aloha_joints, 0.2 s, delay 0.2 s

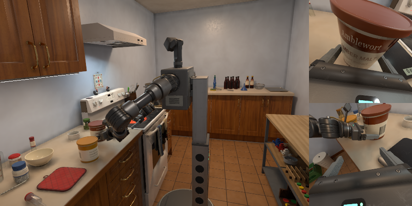R joints 55 10 -105 115 18 -50 -127, 404 168 1031, 46 80 -38, 87 -50 1, 110. L joints 56 60 -110 112 35 -32 -115, 564 301 985, 88 -29 -38, -31 -95 0, 106. Torso joints 865. Base. Camera -213 1351 1495, 31 -92 -22, -95 -31 -4
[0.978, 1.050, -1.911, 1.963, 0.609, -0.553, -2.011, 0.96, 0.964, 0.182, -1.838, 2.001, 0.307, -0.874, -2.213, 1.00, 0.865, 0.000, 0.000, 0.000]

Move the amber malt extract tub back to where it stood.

[1.033, 0.817, -1.739, 1.662, 0.463, -0.963, -1.736, 0.87, 0.960, 0.183, -1.841, 2.003, 0.316, -0.874, -2.224, 1.00, 0.867, 0.000, 0.000, 0.000]
